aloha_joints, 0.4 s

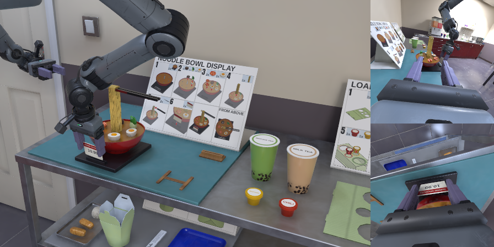R joints 51 20 -119 103 -38 -52 140, 231 -39 942, 18 12 -98, -28 96 7, 69. L joints 28 60 -89 63 21 86 -131, 338 330 1086, 3 -100 0, -100 -3 0, 46. Torso joints 716. Base. Camera -413 -1083 1556, 65 64 -40, 70 -71 1
[0.490, 1.044, -1.552, 1.092, 0.359, 1.506, -2.279, 0.49, 0.894, 0.355, -2.086, 1.798, -0.665, -0.914, 2.444, 0.73, 0.716, 0.000, 0.000, 0.000]

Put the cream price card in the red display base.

[0.490, 1.044, -1.552, 1.092, 0.359, 1.506, -2.279, 0.49, 0.894, 0.353, -2.088, 1.784, -0.653, -0.904, 2.433, 0.63, 0.716, 0.000, 0.000, 0.000]
